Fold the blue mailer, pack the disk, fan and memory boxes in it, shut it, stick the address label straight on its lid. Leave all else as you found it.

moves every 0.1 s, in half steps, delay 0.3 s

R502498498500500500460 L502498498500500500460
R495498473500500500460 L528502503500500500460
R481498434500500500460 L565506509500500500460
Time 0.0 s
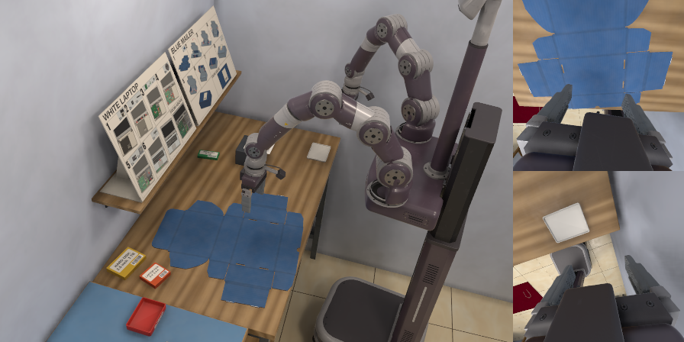C538 R611801727500600501544500590094e631684696 L511796585500600500545500590094e560689576

R476496408500500500460 L591508514500500500460
R475496402500500500460 L599508515500500500463
R473498402500500500478 L599510515
R470498403 L597510515
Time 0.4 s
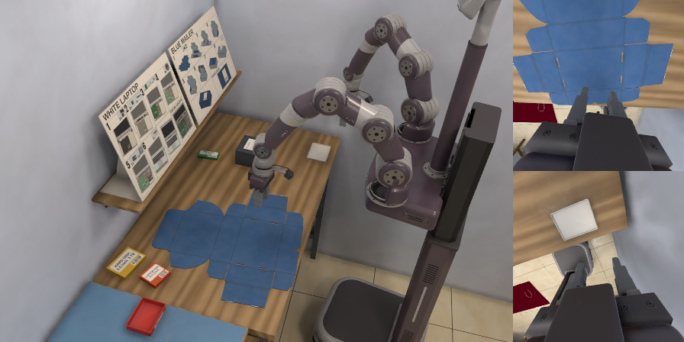C538 R608801718500600501544499590037e629683692 L520797587499600500544501590024e563686576

R472498406 L595510515500498498500
R473498402 L597510515
R481498426 L573506511
R492498466 L534502504
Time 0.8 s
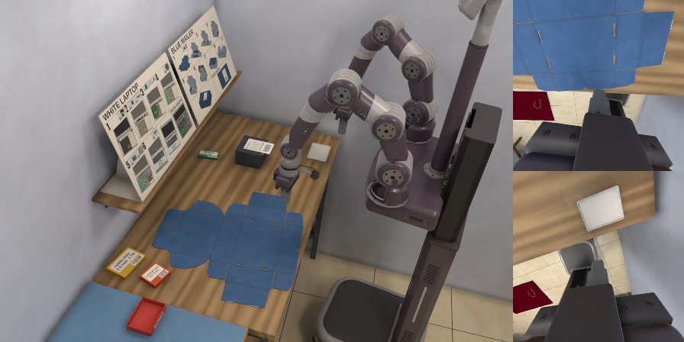C538 R602801697500600501544498590000e624679681 L541799590499600499544501590000e572681579

R499500494496500501500
hold
hold
hold
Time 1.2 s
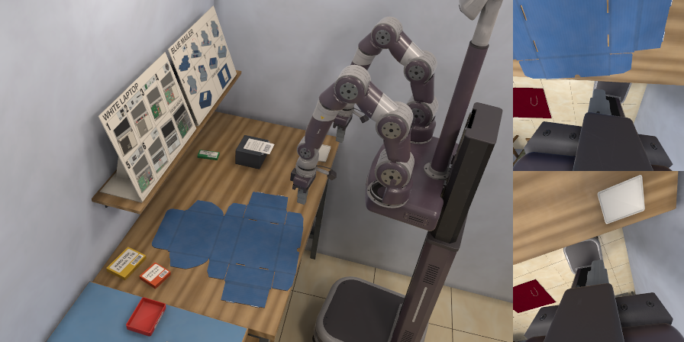C538 R598800685500600501544499590000e620678672 L553800592499600500544501590000e578678582

hold
R502496498
R502496498 L504496499
hold
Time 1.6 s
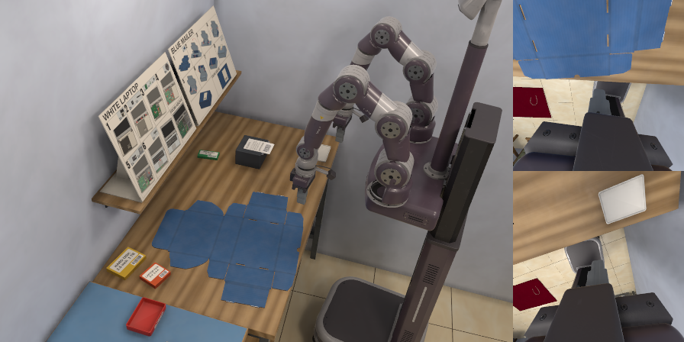C538 R598801685500600500544500590000e620678673 L553801592500600500544500590000e578679582

R502498498
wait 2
B500501501
B502509507
R502498498 B504522516
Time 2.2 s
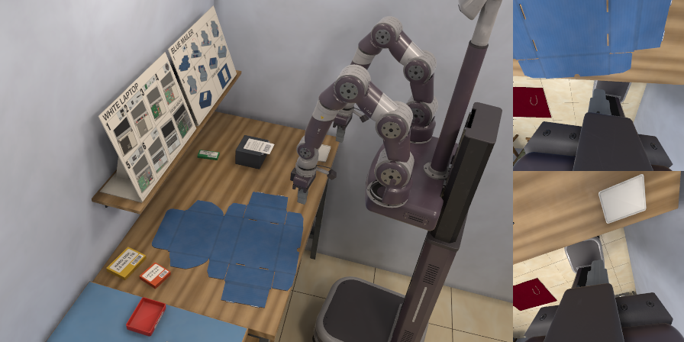C538 R598800685500600500544500590000e621678672 L553800592500600500544500590000e578678582

B506535526
B507546535
B508554541
B509558543
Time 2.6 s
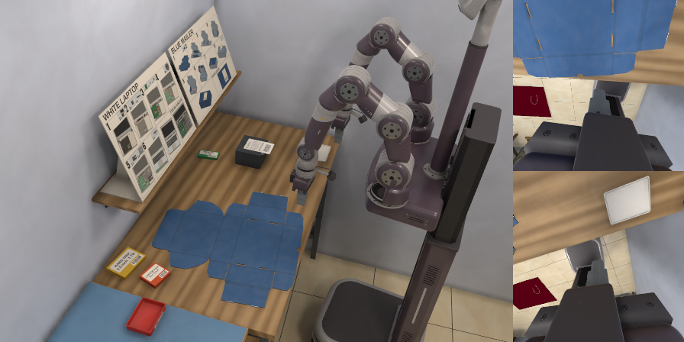C538 R595800682499600499542501591000e617678668 L552800587499600499542501591000e576678576

B509556542
B508552540
B506543533
B505532525
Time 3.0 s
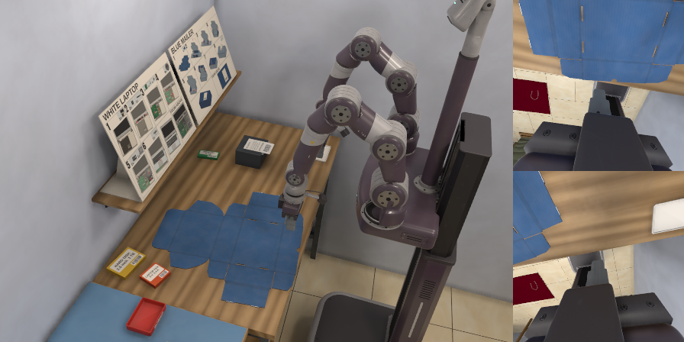C538 R572800653500600500530500595000e596678644 L541800555500600500530500595000e567678548

B503519515
hold
hold
hold
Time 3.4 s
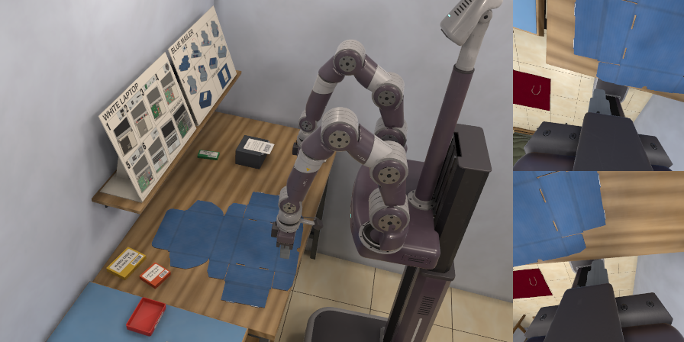C538 R556800628500600500520500598000e581678622 L535800526500600500520500598000e562678523

hold
hold
hold
hold
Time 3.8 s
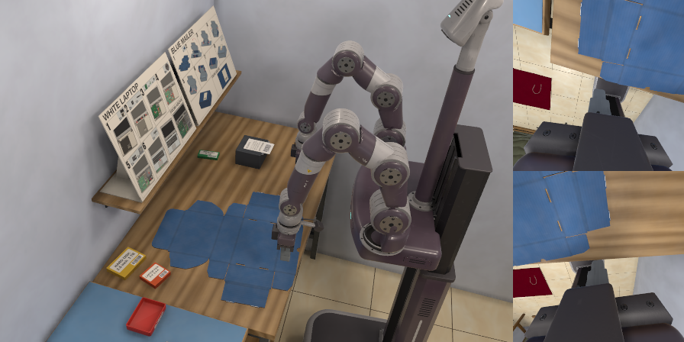C538 R556800628500600499520501598000e580678620 L536800526500600499520501598000e562678522

hold
hold
R502504500e500506500 L502504500e500506500
R500518498e500518500 L500518498e500520500
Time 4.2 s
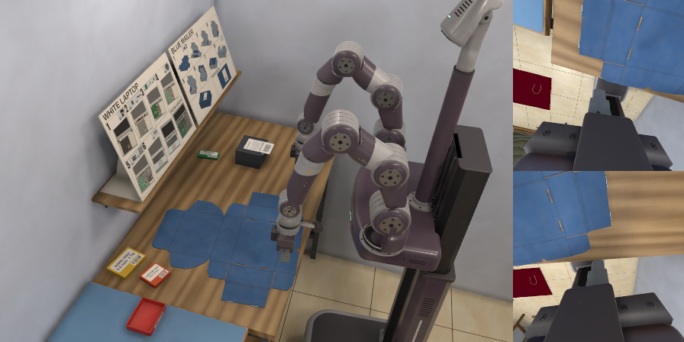C538 R555800626500600500520500598000e580678620 L535800525500600500520500598000e562678521

R500532498e500534500 L502532498e500534500
R502542500e498542502 L502542500e498542502
R502550500e491548503 L502550500e491548503
R502548500e496546501 L502548500e494546501
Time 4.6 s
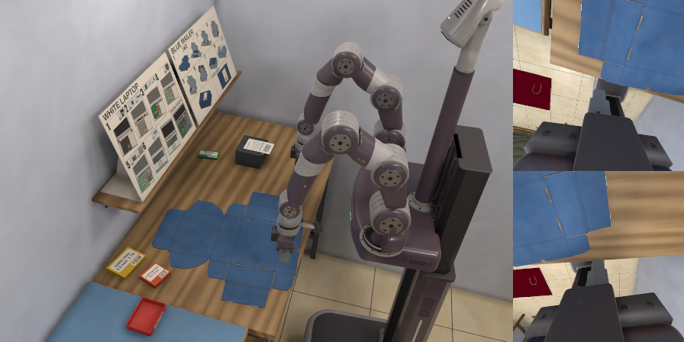C538 R555802627500600500520500598000e580680620 L535802525500600500520500598000e561680521

R502542500e500542500 L502542500e500542500
R504540499e500542500 L502540498e500542500
R504538499e502540500 L502538498e502540500
R502538500e500542500 L502538500e502542500
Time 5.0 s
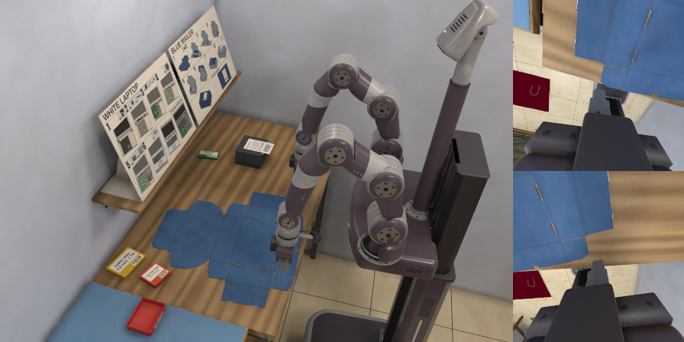C538 R555813627500600500520500598000e579690620 L535813525500600500520500598000e560690522

R500538500e500540500 L502538500e502540500
R502538500e502540498 L500536500e502540500
R502530498e509536497 L500530500e508534499
R502514498e509520497 L502516498e508520499
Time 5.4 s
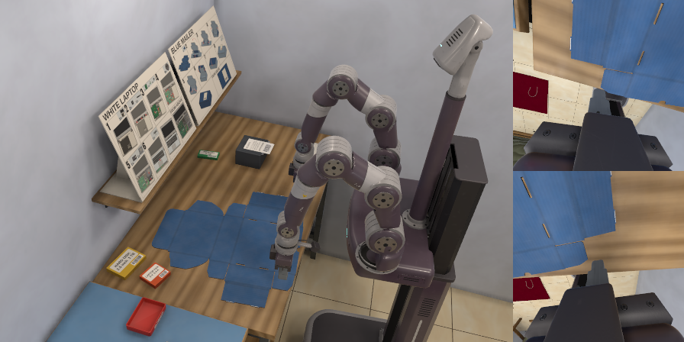C538 R555822627500600500520500598000e579699621 L535822525500600500520500598000e560700522

hold
hold
hold
hold
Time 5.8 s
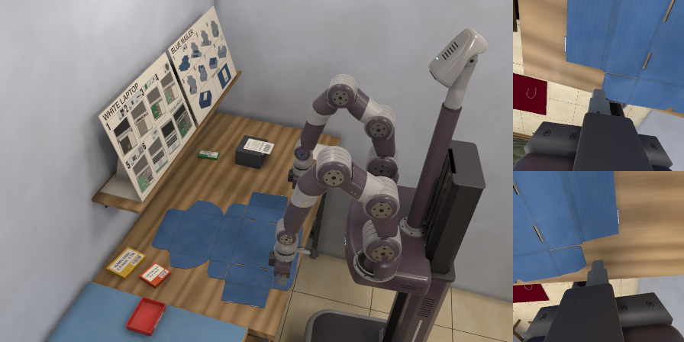C538 R555829627500600500520500598000e580706620 L535829525500600500520500598000e562707521

hold
R495522493 L499520496
R491542484 L494542491
R489546484 L490546490
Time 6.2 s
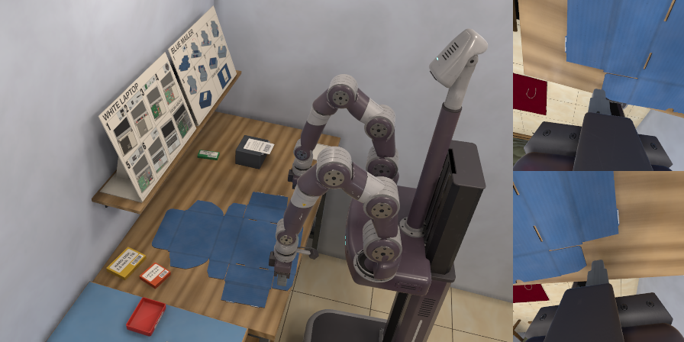C538 R555829627500600500520500598000e580707620 L535829525500600500520500598000e561707521

R492538486 L493538493
R497526491 L498526498
R503518496 L502516500
R502508500 L504508501
